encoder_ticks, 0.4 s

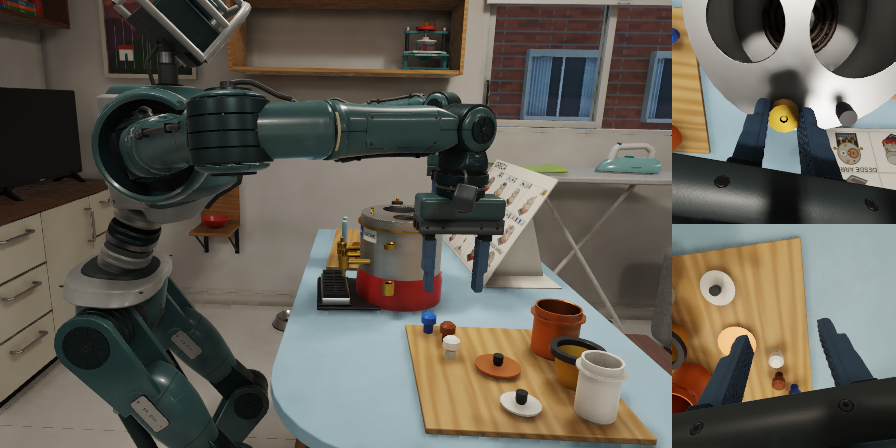R joints 107 63 -105 86 -83 91 -66, 489 -404 190, 0 -1 -100, -100 4 0, 57. L joints 95 -3 -83 43 88 -98 30, 576 -9 213, 0 0 -100, 27 96 0, 25. Torso joints 337. Base. Camera 266 -1037 428, 9 97 -24, 100 -9 2
3265,2762,848,3023,1106,3081,1300,57,3125,2012,1105,2538,3053,931,2395,25,337,0,0,2048

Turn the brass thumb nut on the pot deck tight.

3265,2762,848,3023,1106,3081,1300,57,3126,2012,1103,2538,3053,931,1853,19,337,0,0,2048
